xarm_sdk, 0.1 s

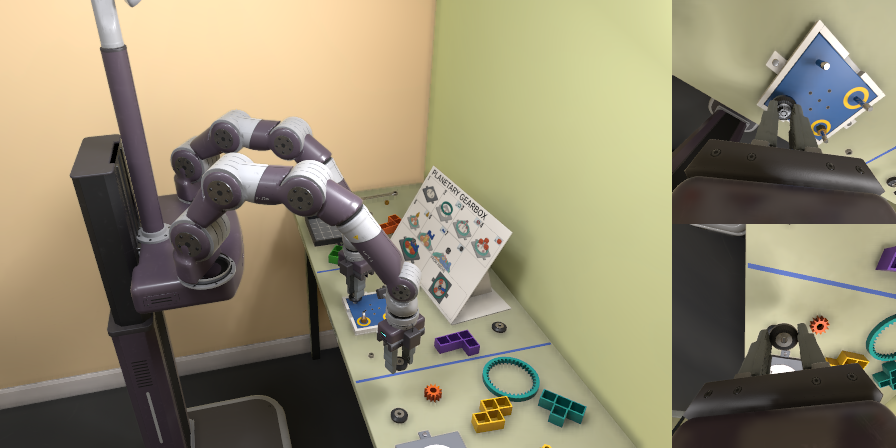R 452 -407 120, 0 1 -100, 93 36 0, 38. L 445 -64 57, 0 0 -100, 46 -89 -1, 20. Base. Camera 122 -1259 1040, 19 83 -52, 97 -23 -2
right.set_servo_cartesian([451.8, -407.4, 119.9, -179.9, -0.5, 111.0])
right.set_gripper_position(346)
left.set_servo_cartesian([444.5, -64.3, 57.1, -179.7, 0.1, 27.5])
left.set_gripper_position(179)
base.move(0.0, 0.0, 0.0)

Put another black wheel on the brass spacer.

right.set_servo_cartesian([451.7, -407.4, 120.0, -179.9, -0.5, 111.0])
right.set_gripper_position(330)
left.set_servo_cartesian([444.9, -64.4, 56.9, -179.4, 0.0, 55.0])
